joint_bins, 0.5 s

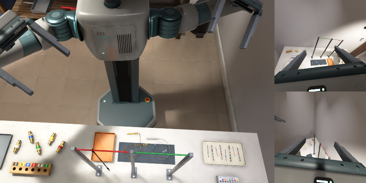R joints 95 49 -26 124 -77 81 32, 462 -144 806, 51 77 -38, 83 -56 -3, 128. L joints 97 112 -29 134 -50 76 43, 294 399 727, 79 -38 -49, -17 -90 41, 128. Torso joints 833. Camera 772 79 1247, -48 2 -88, 3 100 0

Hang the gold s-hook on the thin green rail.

115 127 130 135 131 124 110 255 127 127 128 128 128 128 129 255 128
